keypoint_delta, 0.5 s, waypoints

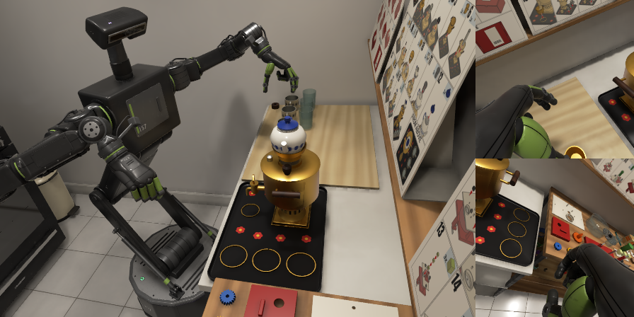R -300 570 691, 0 100 0, 83 0 -55, 8, tips 17 31 106, 18 64 108, 7 43 74, -10 41 66, -22 39 60. L 91 517 1182, -9 94 -32, -97 0 26, 86, tips 15 4 125, 24 -98 125, 6 -98 125, -10 -40 66, -21 -39 60. Base. Camera 827, -7 56 82, 99 12 0

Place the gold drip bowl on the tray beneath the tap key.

R500500500496500502504500497t499500501i500500500m500500500r500500500l500500500 L504711531486483465495483463t500500500m500500500r500500500l500500501 B500500500
